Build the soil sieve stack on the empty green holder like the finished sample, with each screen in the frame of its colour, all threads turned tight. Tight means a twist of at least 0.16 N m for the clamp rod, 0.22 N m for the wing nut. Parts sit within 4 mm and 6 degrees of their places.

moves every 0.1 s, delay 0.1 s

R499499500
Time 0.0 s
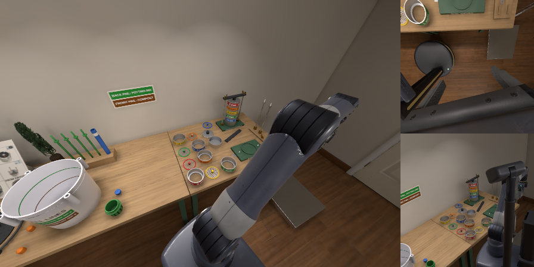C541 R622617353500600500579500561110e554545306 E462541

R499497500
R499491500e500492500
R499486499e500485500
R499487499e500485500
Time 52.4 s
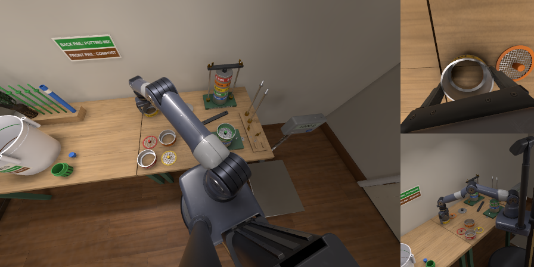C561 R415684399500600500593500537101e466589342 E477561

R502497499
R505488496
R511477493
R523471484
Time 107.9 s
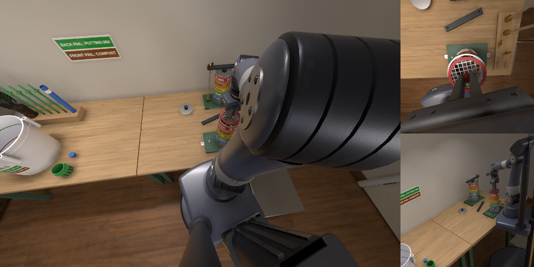C560 R535623342500600500593500537015e522522270 E477561

R500516500
R500518500
R500518500
R500514500
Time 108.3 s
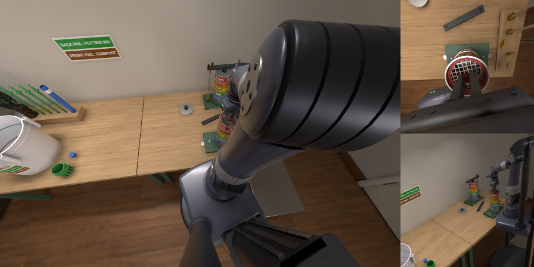C560 R535629342500600500593500537015e523522274 E477561

R500509500
hold
hold
R500500500
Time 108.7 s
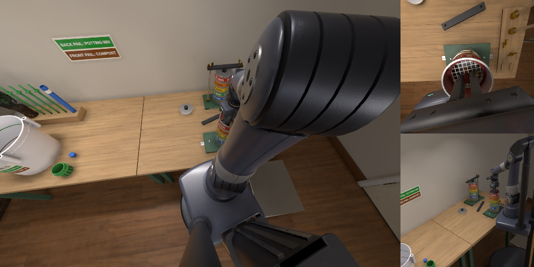C560 R535633342500600500593500537015e524522277 E477561

hold
hold
hold
R500500500500500500519
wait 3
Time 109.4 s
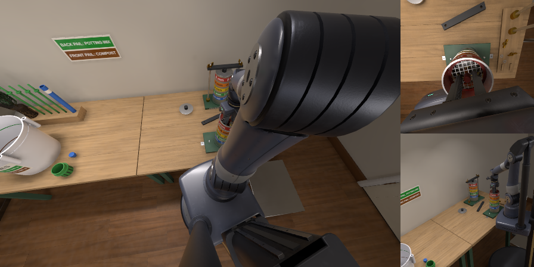C560 R535633342500600500593500537030e524522277 E477561

R501499500
R501490500
R500479501
R498474502
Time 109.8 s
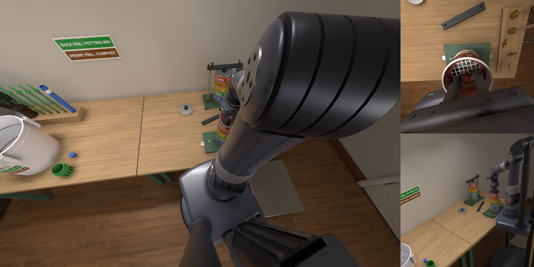C560 R535632342500600500593500537034e523522275 E477561

R495473505
R489482514
R484494526500500500512
R478505538
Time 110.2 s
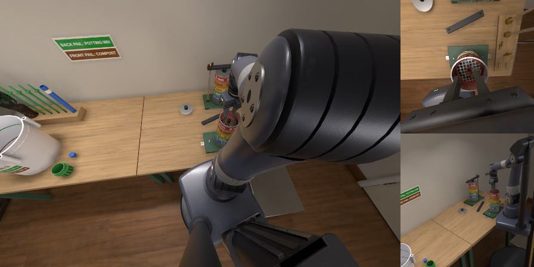C560 R532621345500600500593500537034e523522272 E477561

R473512547
R469519550
R467524548
R465529544
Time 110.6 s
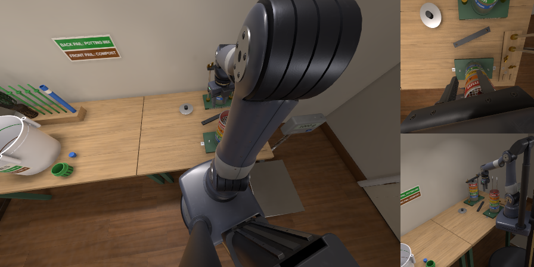C560 R521626364500600500593500538046e523523292 E477561

R464533541
R463535538
R462537536
R462539533
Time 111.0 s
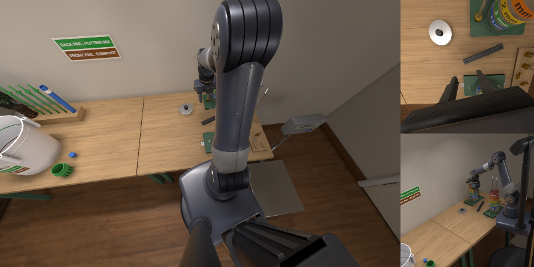C560 R505640382500600499593500537046e517531315 E477561

R463539531
R464540529
R465541528
R469538524
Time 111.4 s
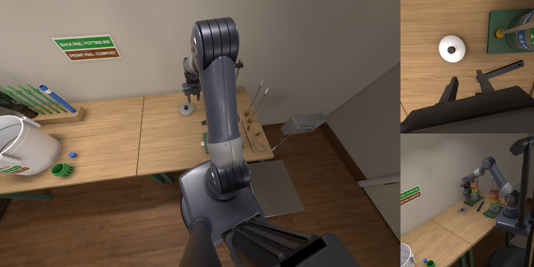C561 R489657396500600500593500538046e507545334 E477561

R475533519
R483525513
R490519507
R496510503
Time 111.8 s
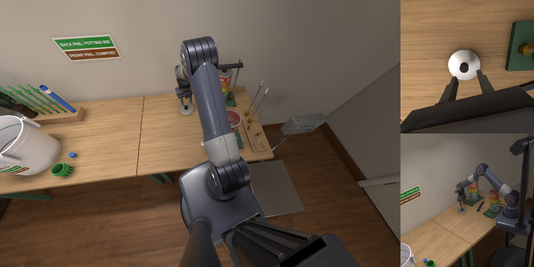C561 R477672405500600500593500537046e500559345 E477561

hold
hold
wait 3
R501499498
hold
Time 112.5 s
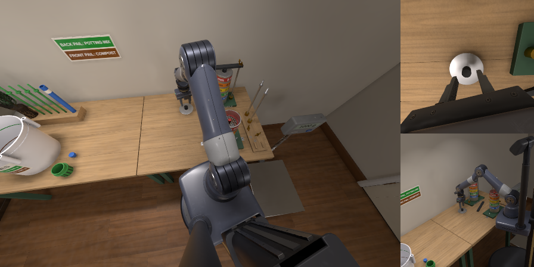C561 R476675406500600500593500537046e499561346 E477561

R501498499
hold
hold
R500510499
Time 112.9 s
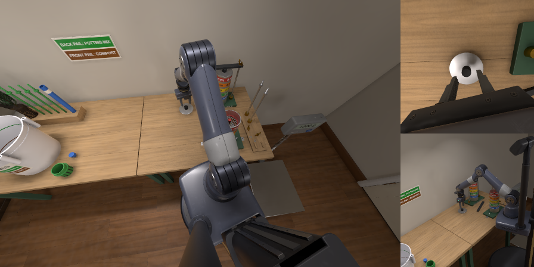C561 R476674406500600500593500537046e499560346 E477561

R499521499
R499523499
R500518499500500500471
R500511499
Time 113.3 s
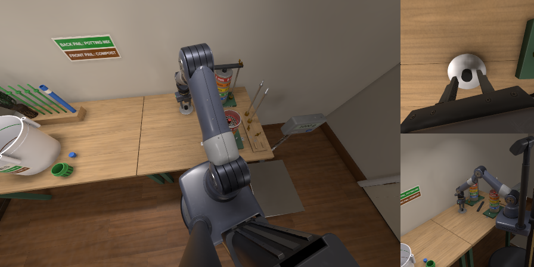C561 R476682405500600500593500537046e498564348 E477561

hold
hold
hold
hold
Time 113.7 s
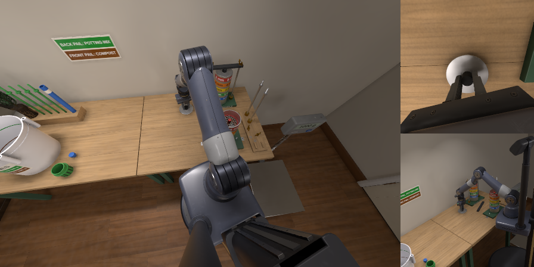C561 R476685405500600500593500537025e497566349 E477561

R502497499
R503487497
R506474493
R513460484
